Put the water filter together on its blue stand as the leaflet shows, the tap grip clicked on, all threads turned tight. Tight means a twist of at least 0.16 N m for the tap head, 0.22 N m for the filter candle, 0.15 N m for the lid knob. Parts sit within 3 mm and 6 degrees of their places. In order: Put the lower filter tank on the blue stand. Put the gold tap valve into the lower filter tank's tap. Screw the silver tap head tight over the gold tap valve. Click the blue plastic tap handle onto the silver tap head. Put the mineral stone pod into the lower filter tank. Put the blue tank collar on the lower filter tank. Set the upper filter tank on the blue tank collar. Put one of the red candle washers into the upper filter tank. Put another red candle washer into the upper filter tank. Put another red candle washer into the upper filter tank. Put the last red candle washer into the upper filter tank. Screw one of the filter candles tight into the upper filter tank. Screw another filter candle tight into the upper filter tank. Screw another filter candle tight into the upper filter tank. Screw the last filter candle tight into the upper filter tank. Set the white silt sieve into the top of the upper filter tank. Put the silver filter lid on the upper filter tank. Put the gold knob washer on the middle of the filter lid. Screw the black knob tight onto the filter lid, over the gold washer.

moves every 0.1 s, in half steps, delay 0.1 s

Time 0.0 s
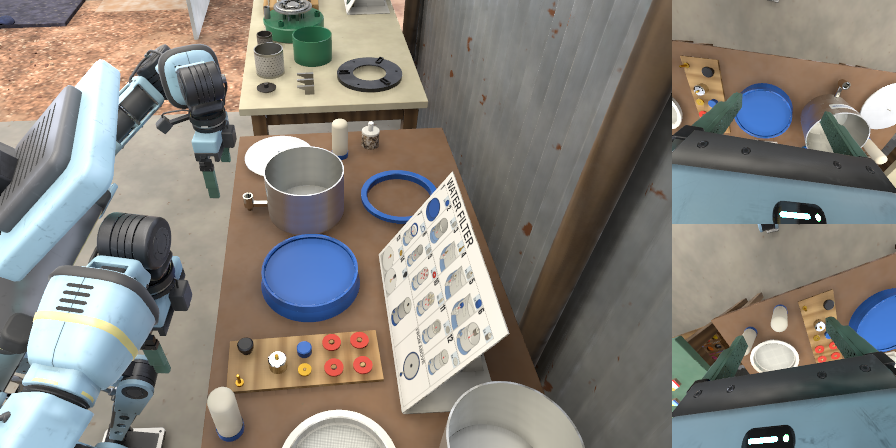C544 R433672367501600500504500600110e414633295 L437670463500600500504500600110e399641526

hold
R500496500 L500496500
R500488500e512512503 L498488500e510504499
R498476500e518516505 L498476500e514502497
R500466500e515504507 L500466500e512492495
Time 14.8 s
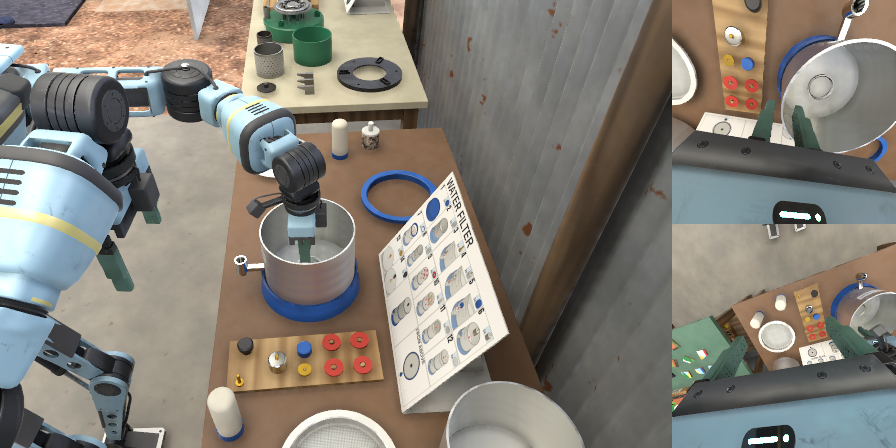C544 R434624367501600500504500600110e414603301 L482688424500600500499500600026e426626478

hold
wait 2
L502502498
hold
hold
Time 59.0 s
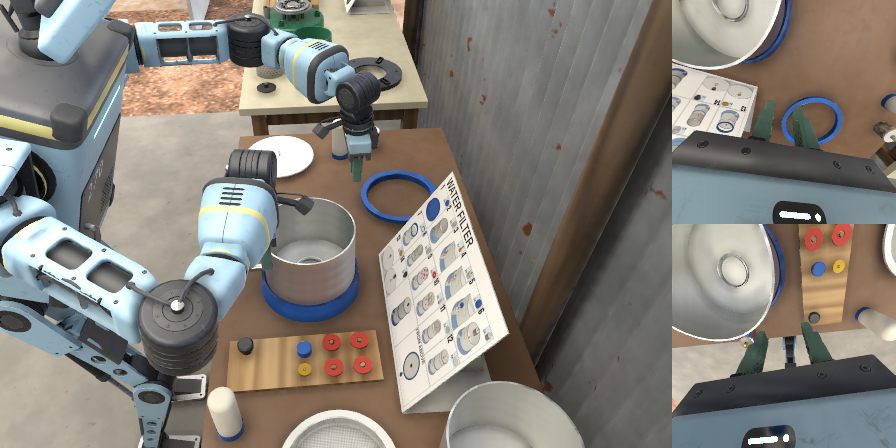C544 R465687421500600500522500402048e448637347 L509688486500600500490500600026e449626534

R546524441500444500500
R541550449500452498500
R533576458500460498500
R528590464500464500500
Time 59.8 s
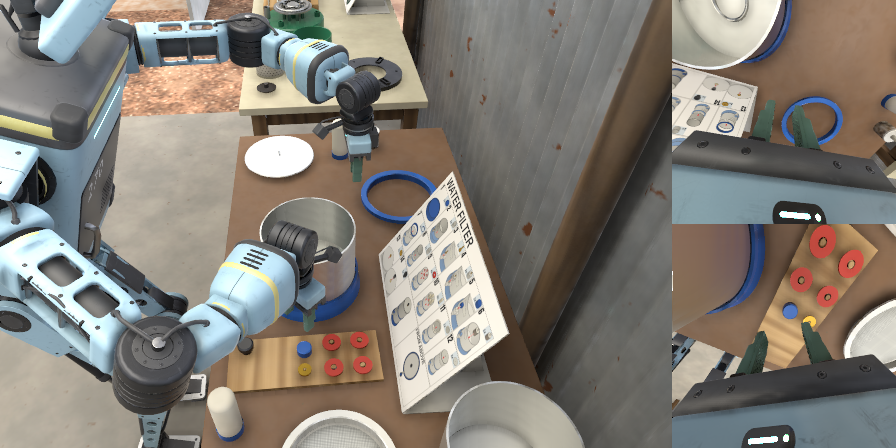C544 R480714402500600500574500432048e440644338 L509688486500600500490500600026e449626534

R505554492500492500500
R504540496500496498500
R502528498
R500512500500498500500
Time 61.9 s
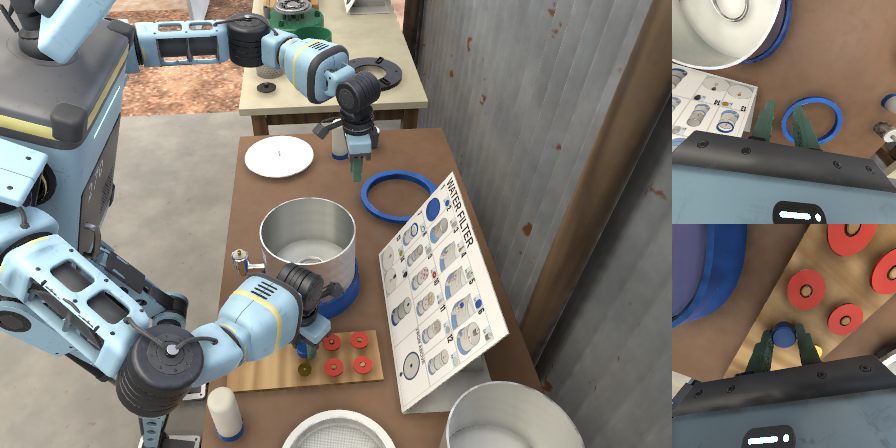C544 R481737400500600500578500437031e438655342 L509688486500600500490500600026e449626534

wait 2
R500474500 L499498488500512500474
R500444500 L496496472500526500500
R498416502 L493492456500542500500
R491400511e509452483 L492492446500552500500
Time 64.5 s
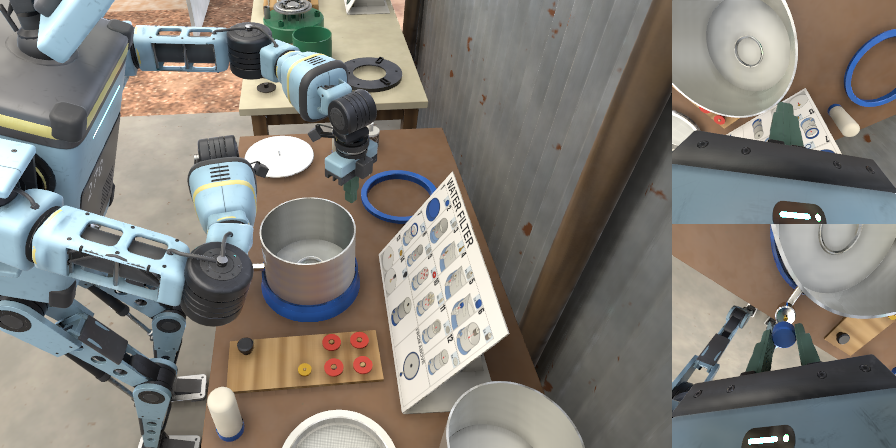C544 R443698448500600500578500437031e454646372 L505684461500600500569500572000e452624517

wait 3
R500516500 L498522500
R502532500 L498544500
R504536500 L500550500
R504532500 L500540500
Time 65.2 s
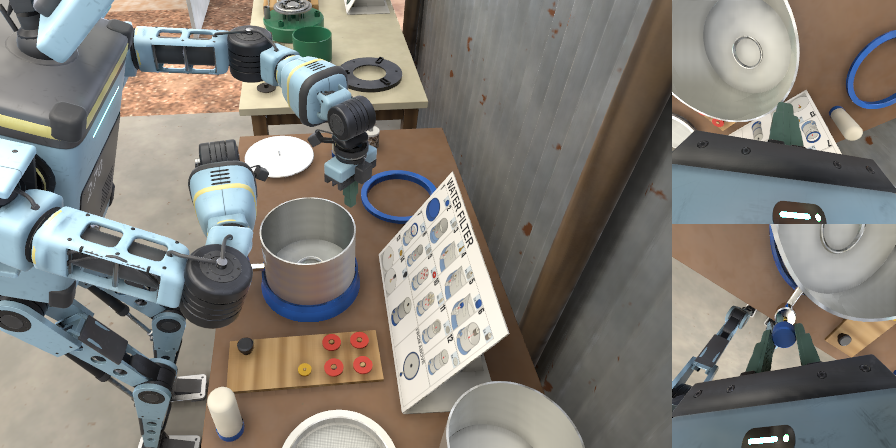C544 R443702448500600500578500437031e453648372 L505689461500600500569500572000e452627517

R502528498 L498528498
R500522500 L500516500
R498518500 L500508500
R500518500 L500508500
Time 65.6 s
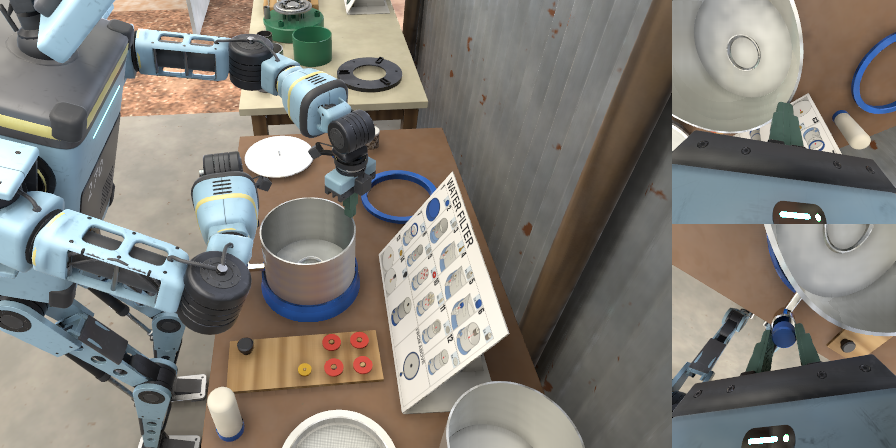C544 R444707448500600500578500437031e452651372 L505695460500600500569500572000e451631516

R500516500
R500510500
hold
hold
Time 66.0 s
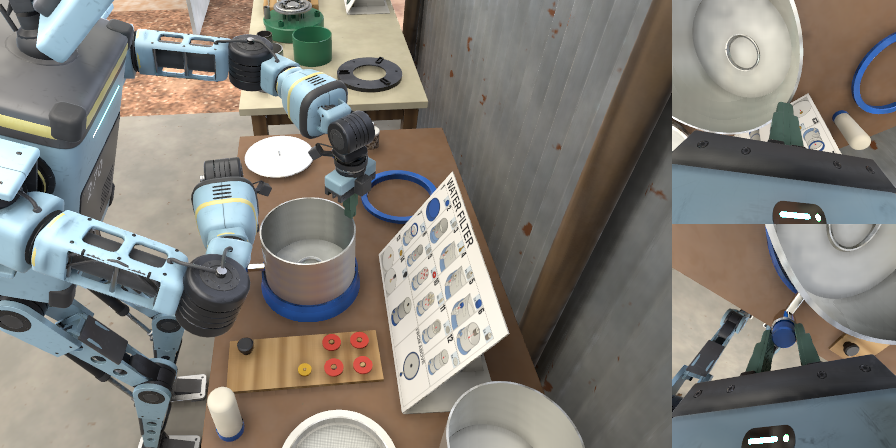C544 R444711448500600500578500437031e451652372 L505696461500600500569500572000e451631516

hold
R500506500
R500512500 L500508500
R500514500
R500522500 L500510500
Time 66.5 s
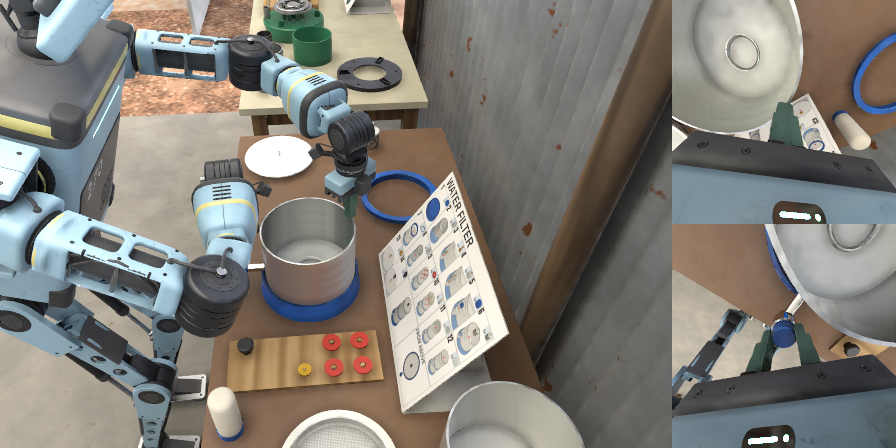C544 R444712448500600500578500437031e451653372 L505696461500600500569500572000e451631516

R500528500 L500512500
R500532500
R500532500 L500514498
hold
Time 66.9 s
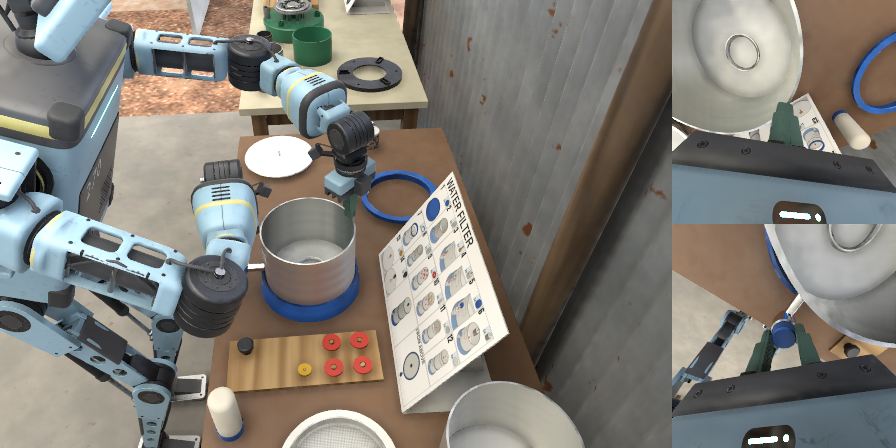C544 R444712448501600500578499437031e451653372 L505696461501600500569500572000e451631516

hold
hold
R500516500 L500510500
R500508498 L500508500
R500500498 L500506500
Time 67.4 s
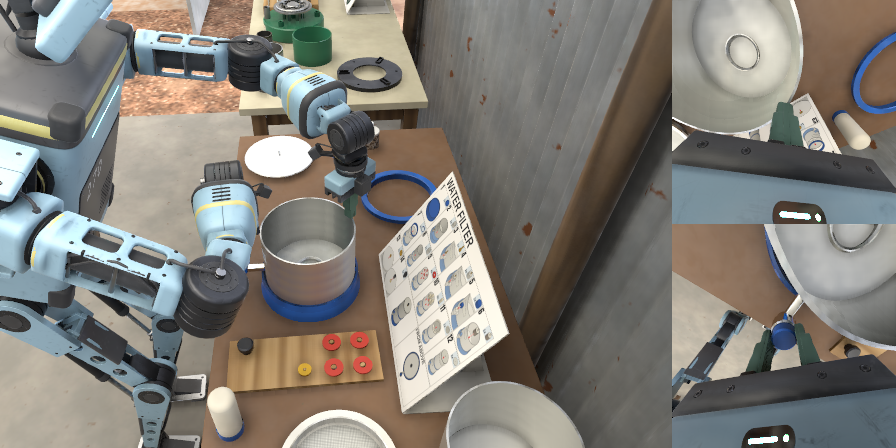C544 R444713448501600500578499437031e451653372 L505696461500600500569500572000e451631516

R500492500
R500490500
hold
R498496500
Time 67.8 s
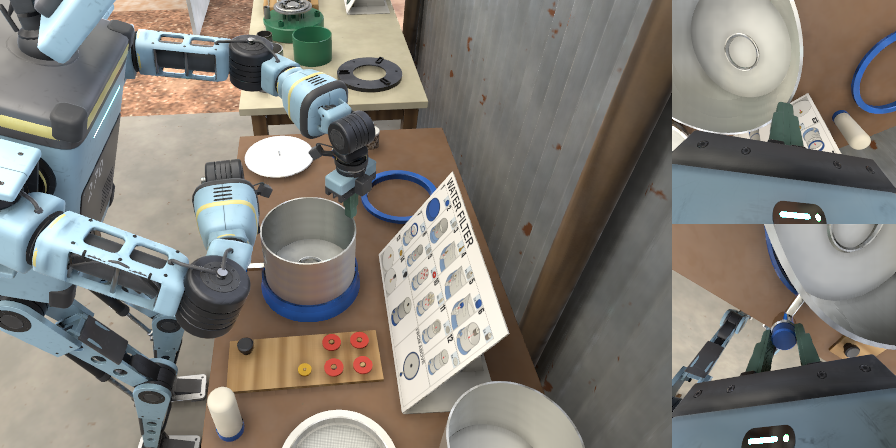C544 R444712448500600500578500437031e451653372 L505696461500600500569500572000e451631516

hold
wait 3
R500502500
R500506500500500500515
hold
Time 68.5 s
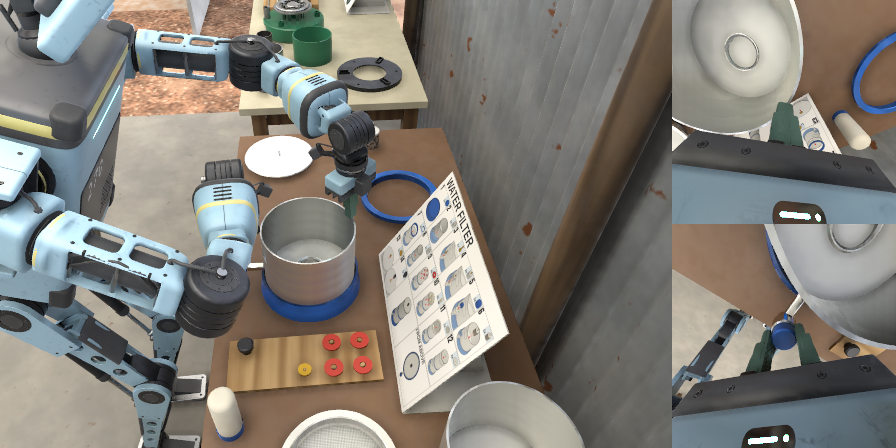C544 R444712448500600500578500437031e451653372 L505696461500600500569500572000e451631516

hold
hold
hold
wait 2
R500480500 L501482508
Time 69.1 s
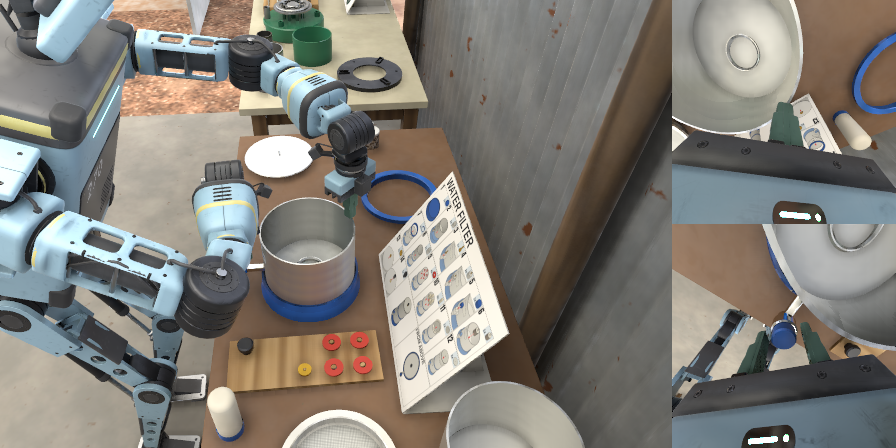C544 R444712448500600500578500437046e451653372 L505696460500600500569500572000e451631516

R500456500e512472499 L497462520
R502430500 L492458553e496470558
R502414500 L486474587e488478587
R500410502 L484488609e479488602
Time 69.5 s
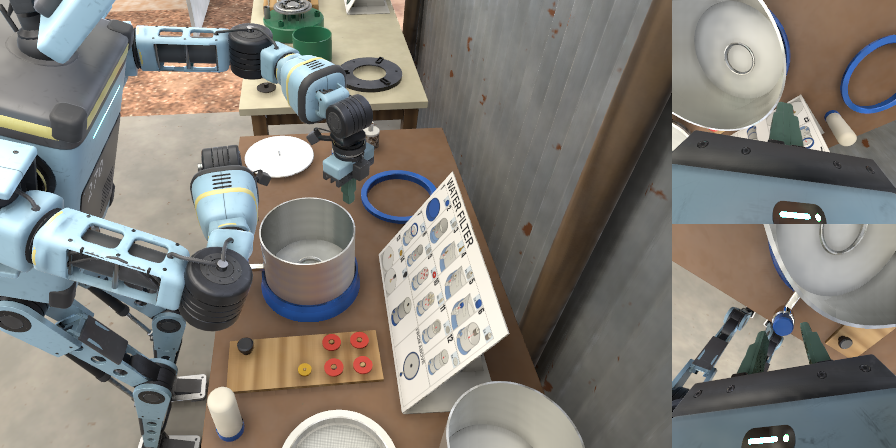C544 R444701448500600500578500437046e453648372 L504689469500600500569500572000e451627522

R500418500 L482500616e471496600
R500434500 L482506618e463500597
R500454500 L482510616e460502589
R500478500 L482512616e458502581
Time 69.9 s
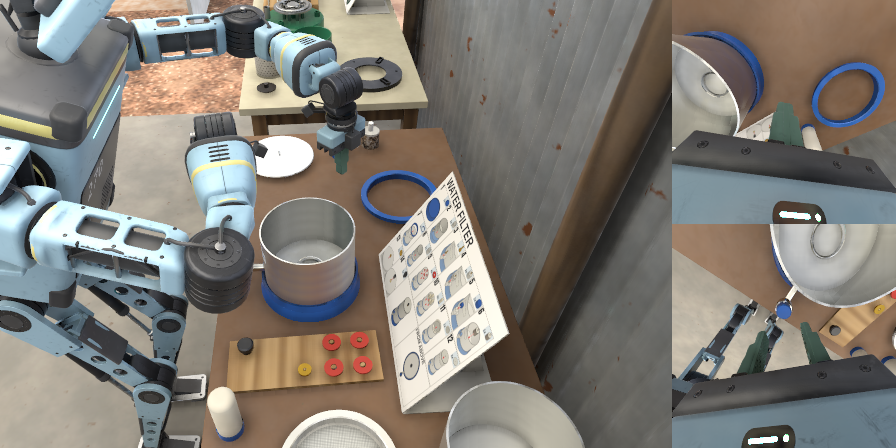C544 R444684448500600500578500437046e456639373 L500689494501600500569500572000e445625545

R500492500 L482510618e453502577
L482510616e451500570
L480512616e448502564
L482508616e448500558
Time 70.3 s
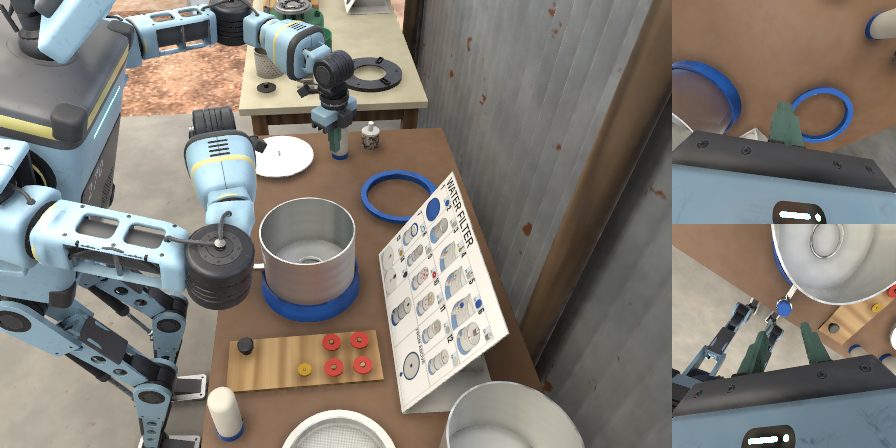C544 R444682448500600500578500437046e456637373 L497691516500600500569500572000e434626562

L482512616e450502552
L482512616e449500548
L482510616e455500541
L482508616e456500535
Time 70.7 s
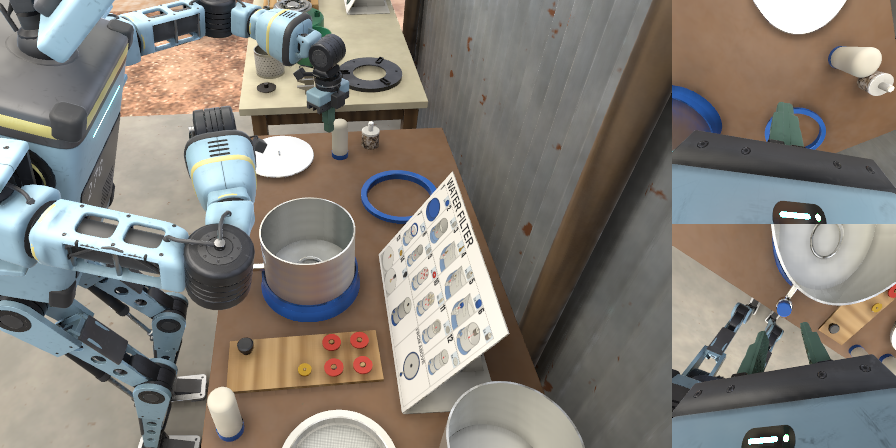C544 R444683448500600500578500437046e456637373 L493693545500600500569500572000e423626574

L482508616500500500500e460502529
L484508615e464500525
L482512614e469502520
L484510607e479504514
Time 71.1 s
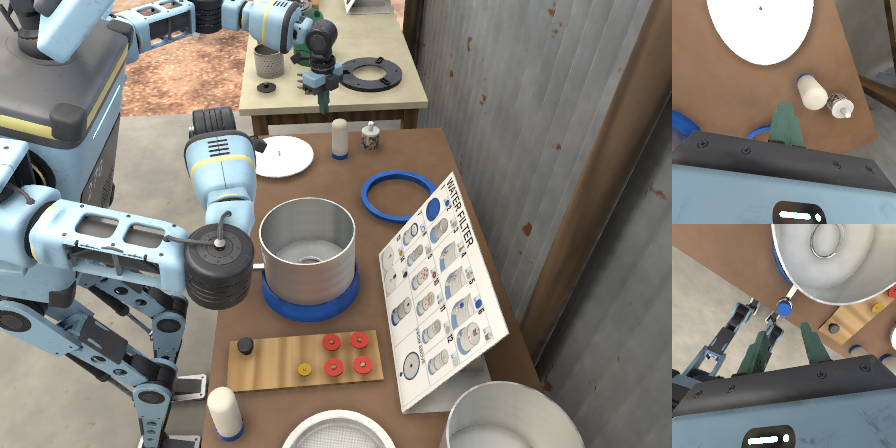C544 R444683448499600500578500437046e456637373 L489696571500600500569500572000e414626580

L487506597500500500500e486502507
L489508575
L492506553
L496502526
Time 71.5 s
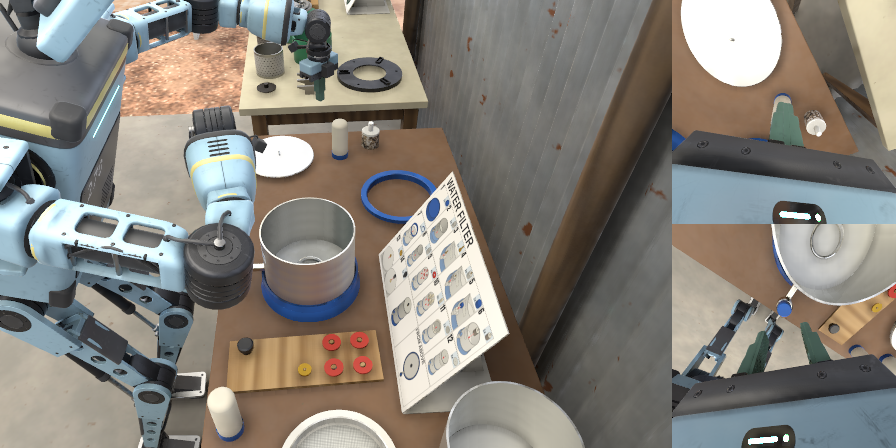C544 R444683448500600500578500437046e456637373 L486697590500600499569501572000e411627582

L499500508
hold
hold
B504500500
B515499500
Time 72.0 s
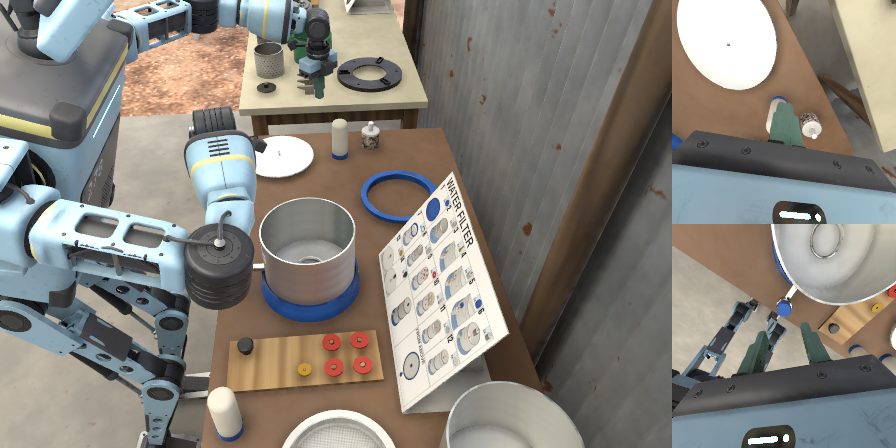C544 R444682448500600500578500437046e456637373 L486697592500600500569500572000e410627583

B530498501
B544498501
R510504499 B553497501
B557497501
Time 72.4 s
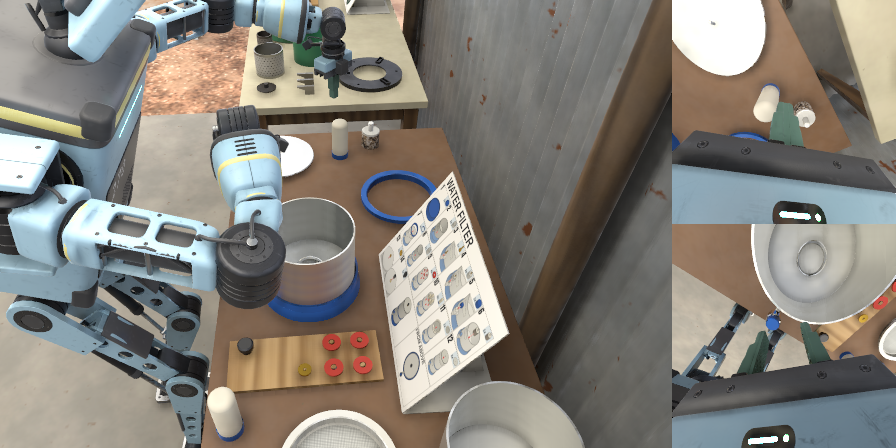C544 R455682448500600500578500437046e468637373 L497697592500600500569500572000e421627583

B554497501
B546498500
B534498500
B520499500
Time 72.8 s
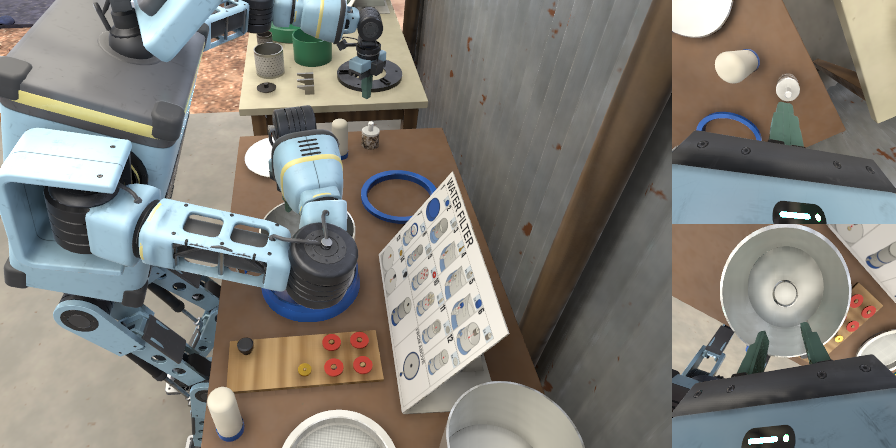C544 R480683449499600500578501437046e491637373 L521698592500600500569500573000e445627583

R494498500500500498500
hold
hold
hold
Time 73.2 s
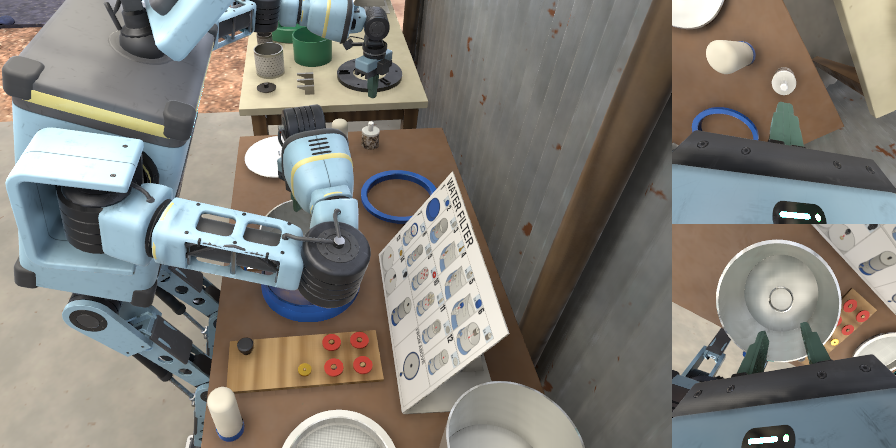C544 R483682449500600500578500437046e497637373 L525697592500600500569500573000e450627583

hold
hold
hold
hold
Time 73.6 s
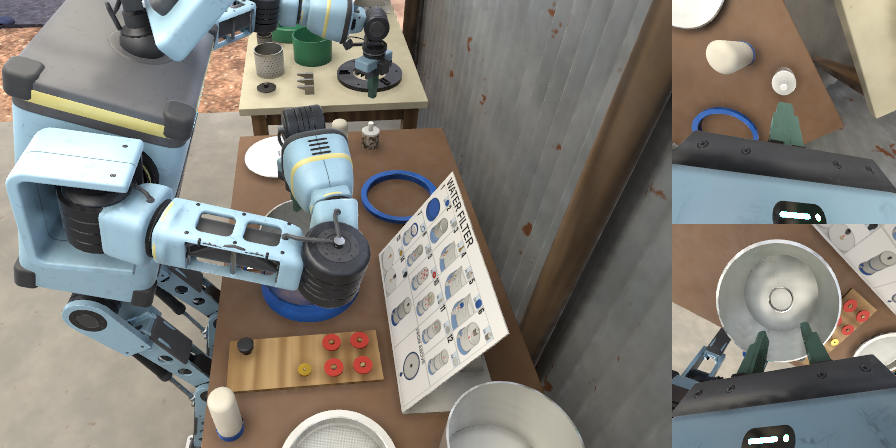C544 R484683449500600500578500437046e496637374 L525697592500600500569500573000e450627583

hold
hold
R523504486 L500526500
R548506469 L500550500
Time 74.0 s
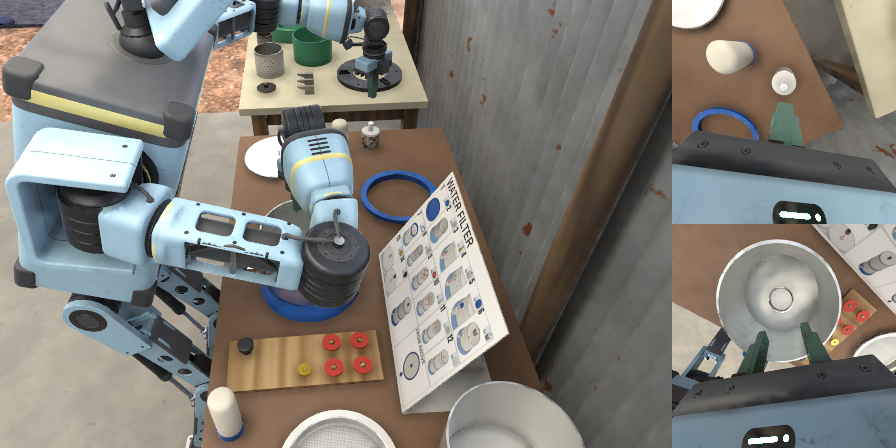C544 R484683449500600500578500438046e496637374 L525698592500600500569500573000e450627583

R575510451 L502562498
R594512439 L502556498500500500536
R604516433 L500546500
R604516433 L500530500
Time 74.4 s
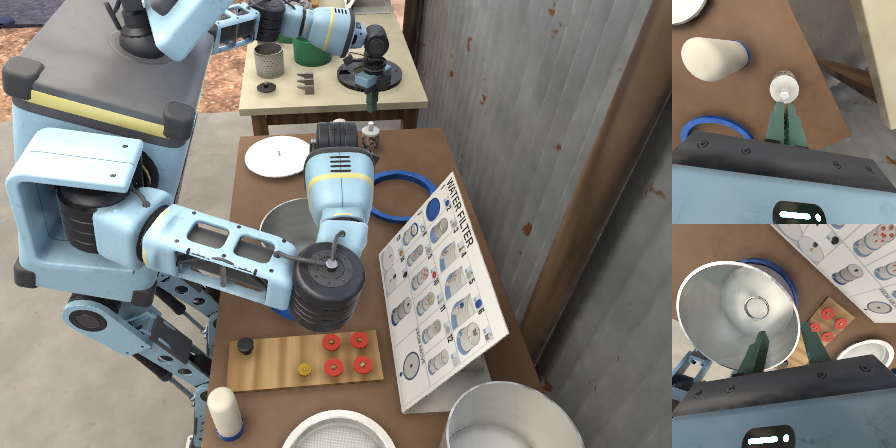C544 R502685437500600500578500437046e494636363 L525710592500600500569501573010e452632581

R600514435 L500516500
R592512439
R573510453
R552506468
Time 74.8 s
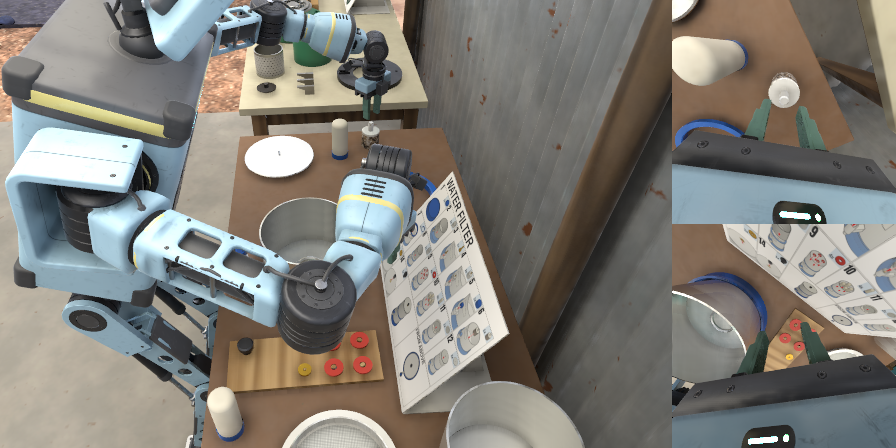C544 R520687425499600500578501437046e491636354 L525714592500600500569500573036e453634580

R527502484
hold
hold
hold
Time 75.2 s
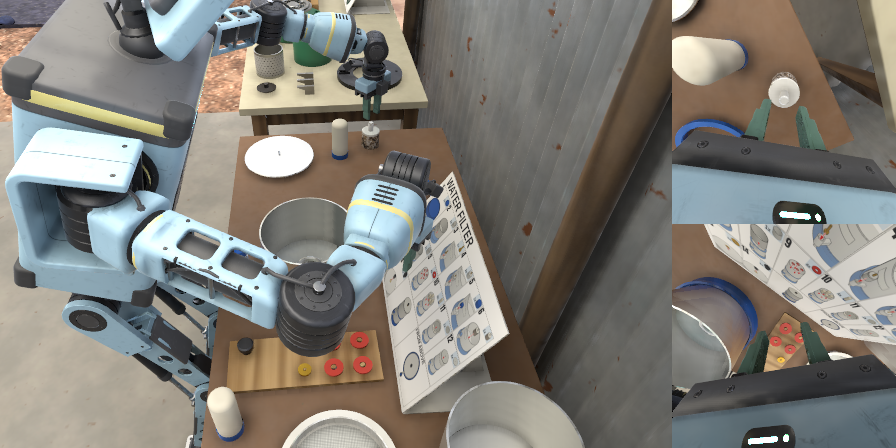C544 R527688420500600500578500437046e491635353 L525713592500600500569500573036e453634580

hold
L500518500
L500536500502500498500
R500502500 L500544500
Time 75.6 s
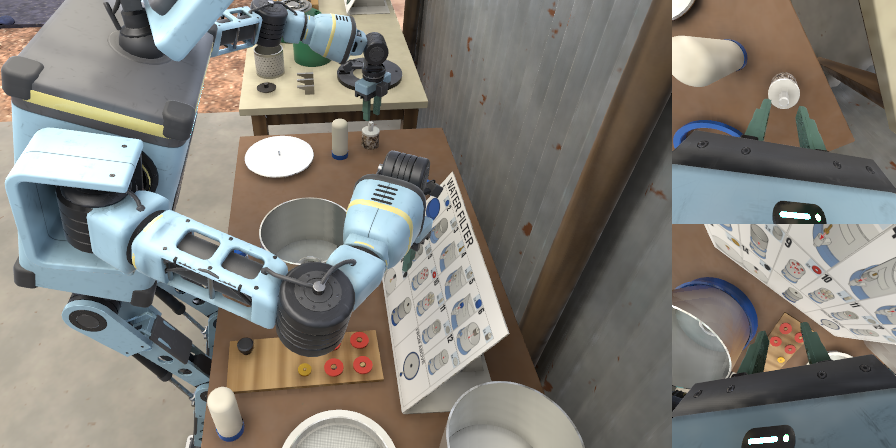C544 R527688420500600500578500437046e491635353 L525715592500600500569500573036e453635580

L500542502
L500534500
L500524500
L500512500
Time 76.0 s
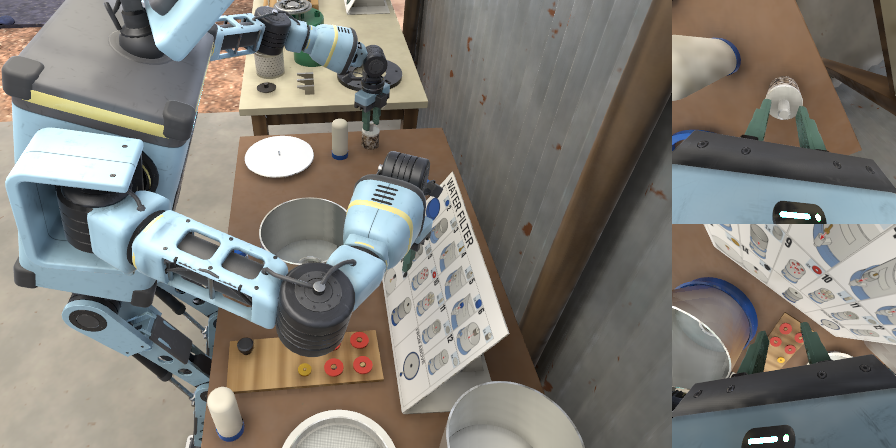C544 R527688420500600500578500437046e491635352 L525724592501600500569499573036e455639577

hold
hold
L500500500500500500464
hold
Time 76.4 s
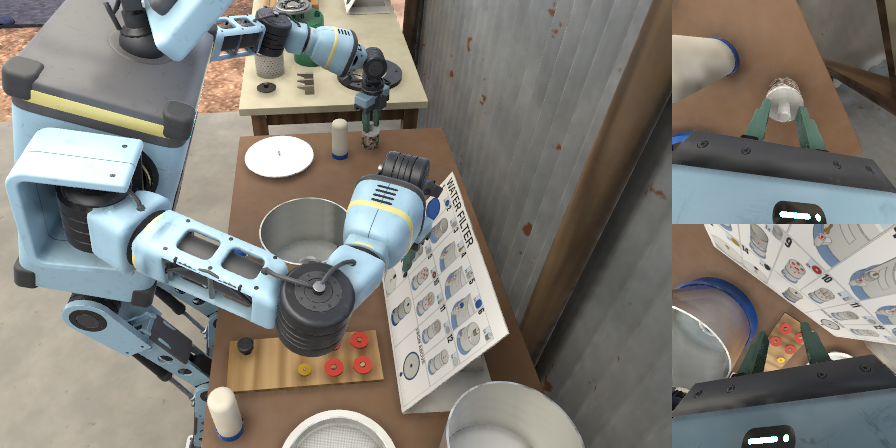C544 R527688420500600500578500437046e491635352 L525725592501600500569499573034e455640577

hold
hold
hold
hold
L500476500
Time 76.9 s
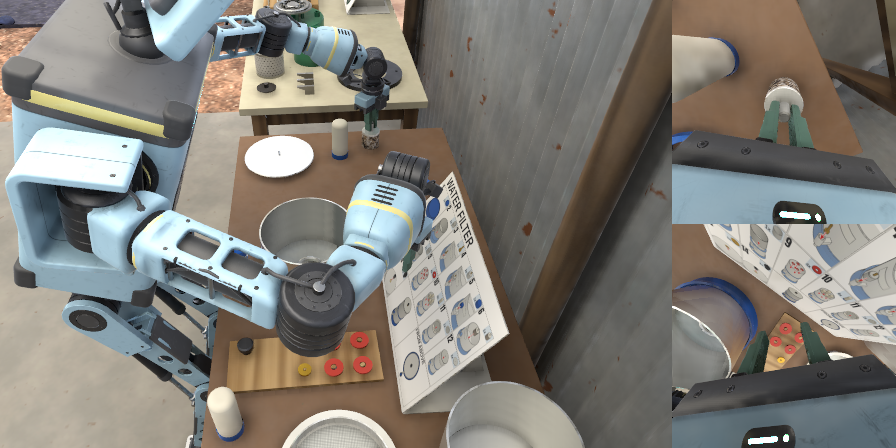C544 R527688420500600500578500437046e491635352 L525725592501600500569499573015e455640577

L500446496e489466519
L497416488e478450526
L492400474
L487392459
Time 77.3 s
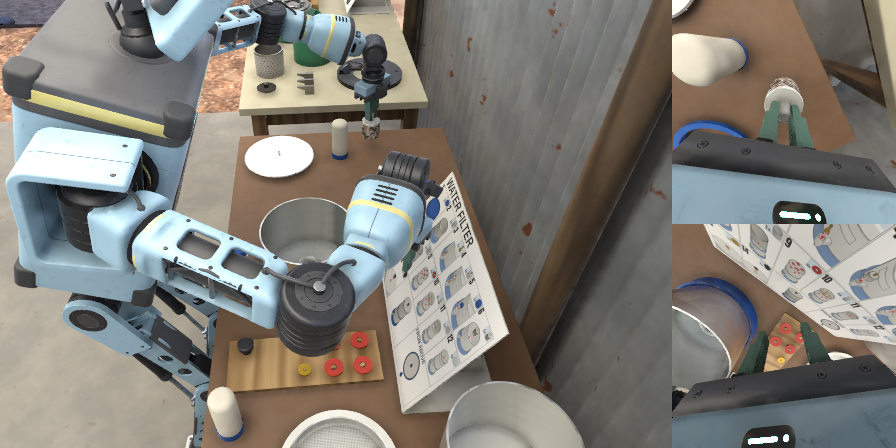C544 R527688420500600500578500437046e491635352 L525715591501600501569499573015e452634580

L482396445
L479404431
L476418419498500502500
L471444404e485478509
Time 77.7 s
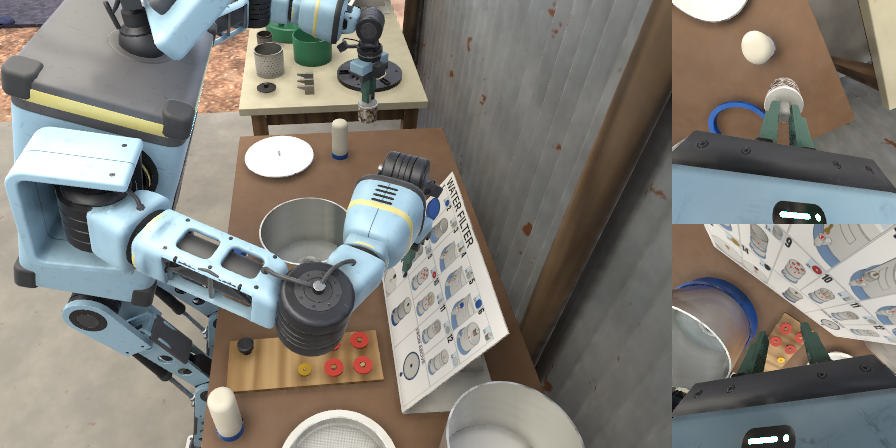C544 R527688420500600500578500437046e491635353 L521690577501600501569499573015e444625586

L468466390e492484505
L466478384e500494500
L466478384e510494495
L464484382e521496490
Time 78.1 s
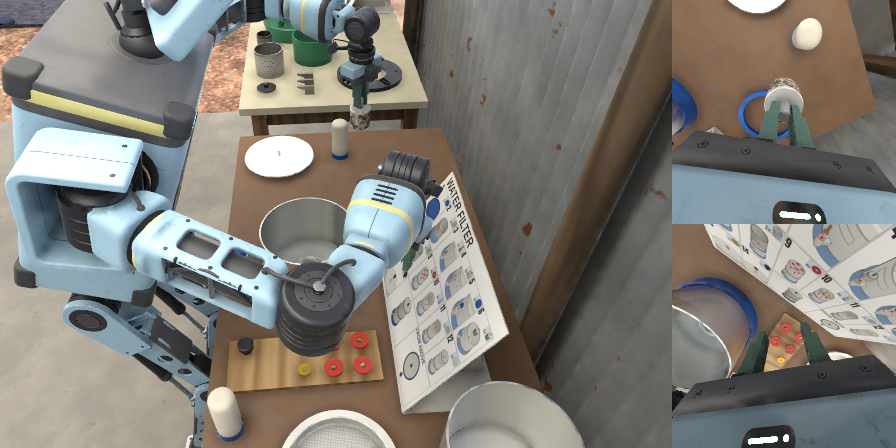C544 R527688420500600500578500437046e491635352 L515683557501600501569499573015e443622587

L466482382e529496486
L466482384e539496479
L466482384e544496475
L466484384e556496466
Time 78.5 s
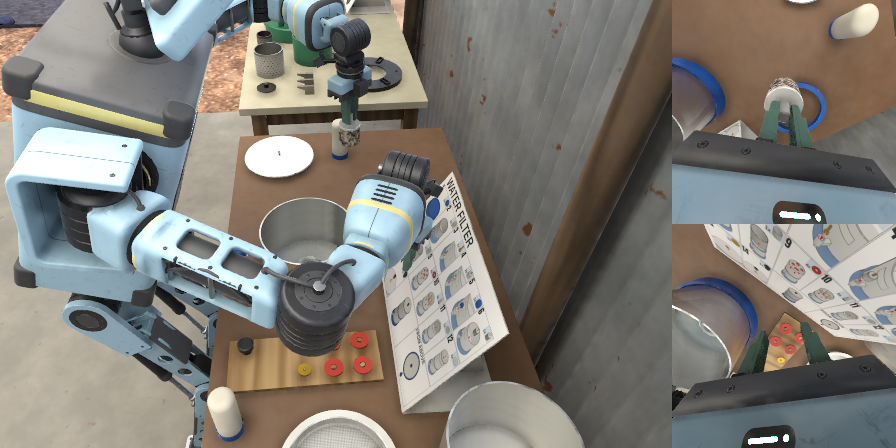C544 R527688420500600500578500437046e491635352 L506679529500600501569499573015e449621584

L468482384e561494458
L466482384e567494449
L468480384e568492441
L466486386500500500500e571494431
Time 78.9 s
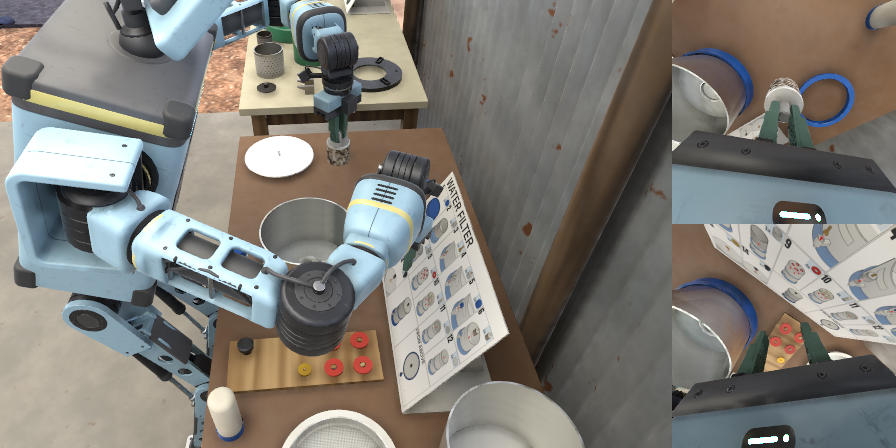C544 R527688420500600500578500437046e491635353 L498675503500600500569500573015e462620575

L466484386e571492421
L464492386e568496413
L466494384e563496403
L466498384e559498392
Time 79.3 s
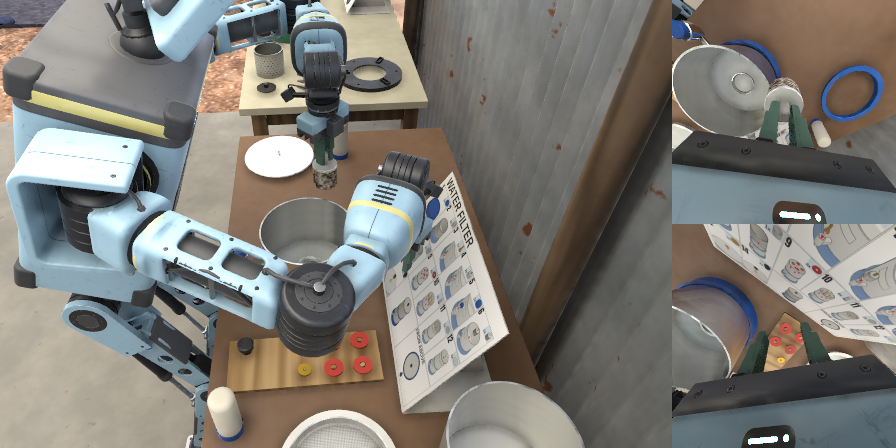C544 R527688420500600500578500437046e491636352 L490673478500600500569500573015e477619558

L468504386e549500392
L471522398
L476542413
L484566449
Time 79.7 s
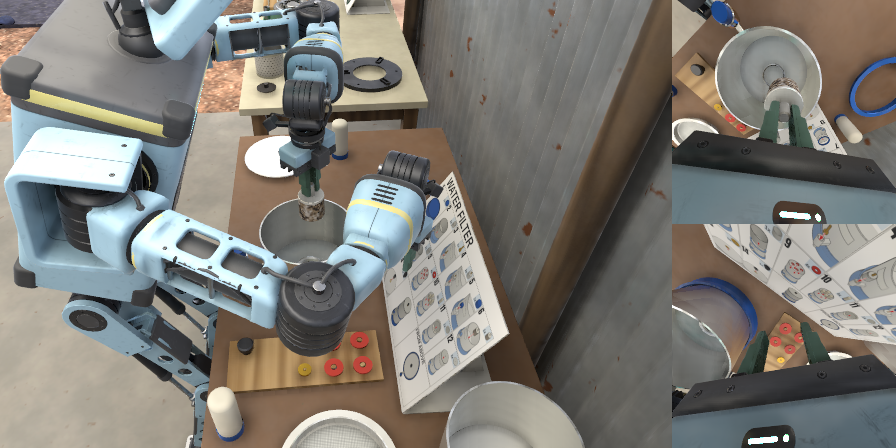C544 R527688420500600500578500437046e491635353 L484675457500600500569500573015e488619534

L495578482
L498572500
L498558502
L500542502e498520498
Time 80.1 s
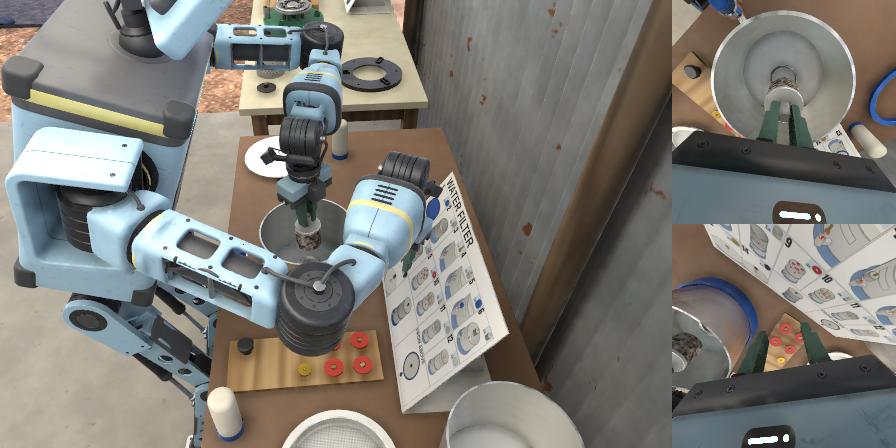C544 R527688420500600500578500437046e491635353 L481692450500600500569500573015e490629527

L500528502e500510498
L500514500
hold
hold
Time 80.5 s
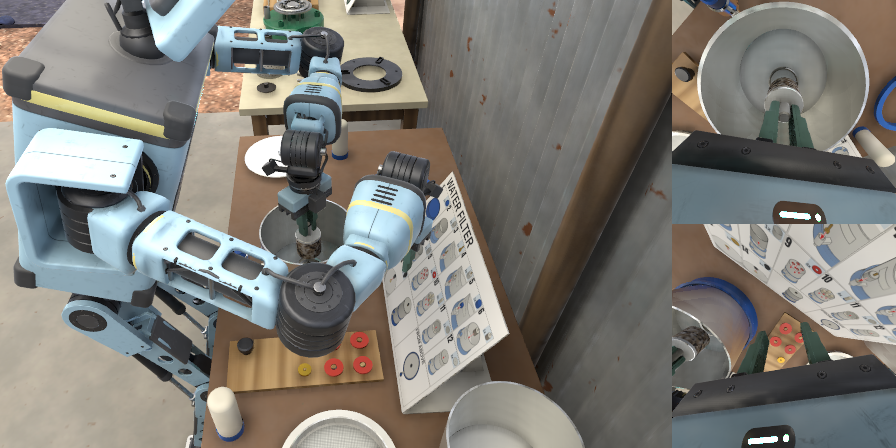C544 R527688420500600500578500437046e491635352 L481697450500600500569500573015e489632527

hold
hold
R500500500
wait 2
L500522500
L500546502
L498552502
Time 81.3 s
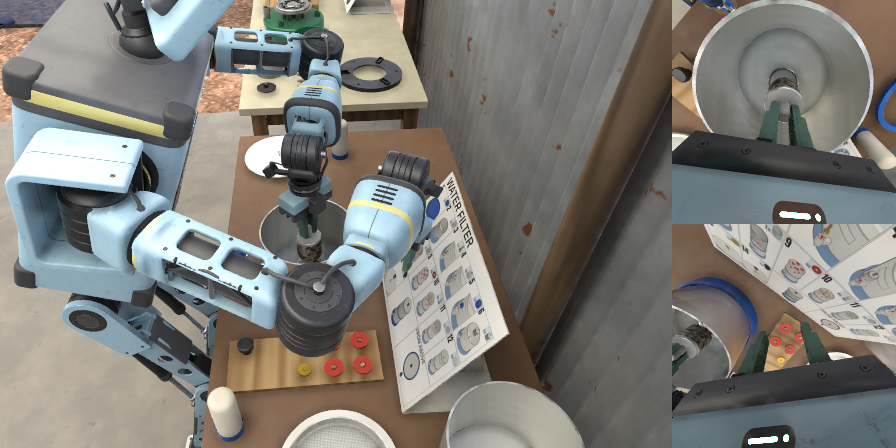C544 R527688420500600500578500437046e491635352 L481701450500600500569500573015e489633527

L498546500
L498536500
L498524500
L500518500
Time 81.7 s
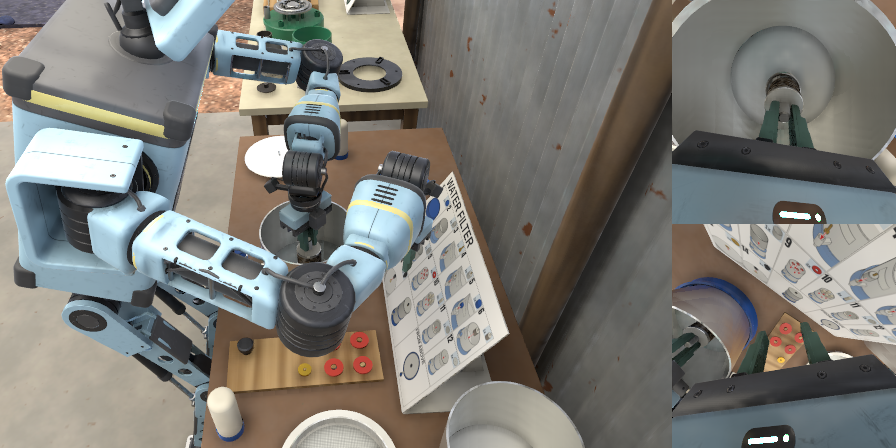C544 R527688420500600500578500437046e491635352 L481710450500600500569500573015e488639527

L500518500
L500514500
L500508500
hold
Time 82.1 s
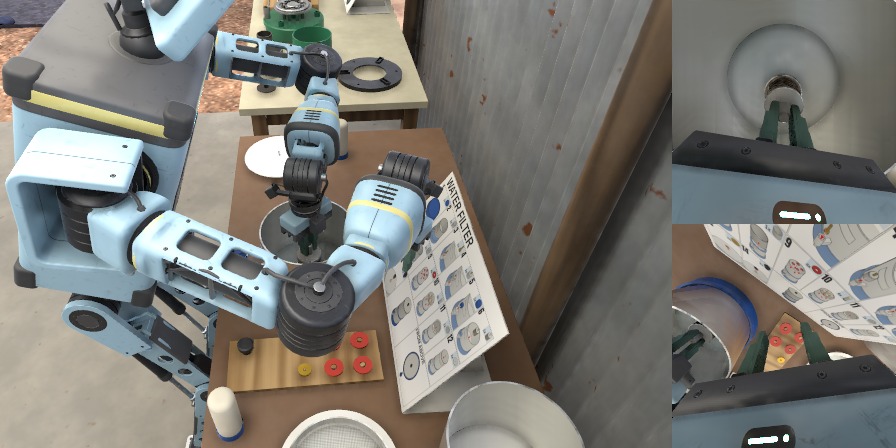C544 R527688420500600500578500437046e491635352 L481713450500600500569500573015e487642526

hold
hold
L500500500502500500515
hold
hold
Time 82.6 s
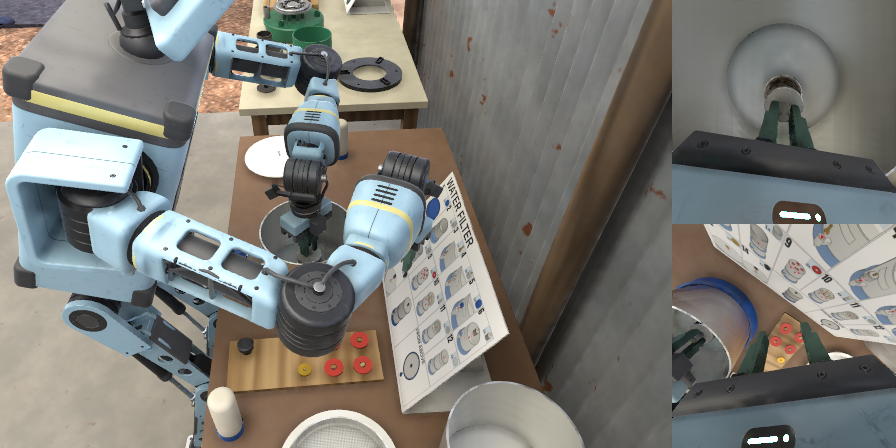C544 R527688420500600500578500437046e491635352 L481714450500600500569500573022e487642526

hold
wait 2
L500474500e504478502
L500444500e508462503
L502414500e509450507
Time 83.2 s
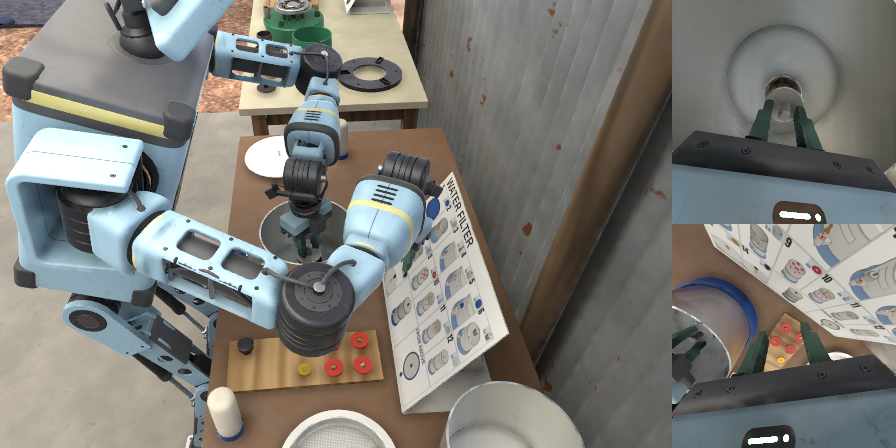C544 R527688420500600500578500437046e491635352 L481713450500600500569500573030e488640526

L505402508500502500514e507446516
L520412535500506500500e499444542
L537438566500512502500
L552466589500516502500
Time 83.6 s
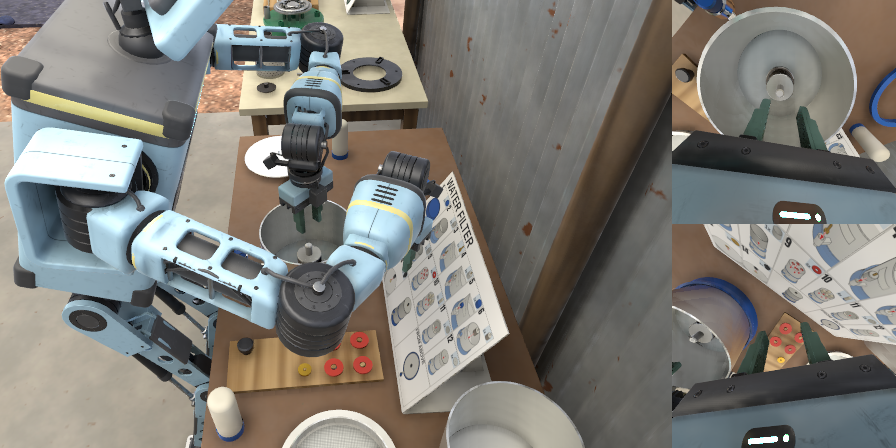C544 R527688420500600500578500437046e491635353 L483693453500600500570499571044e489629531

L559490600500518500500
L559500602500518500500
L559506600500518500500
L557524596500516500500e459500567
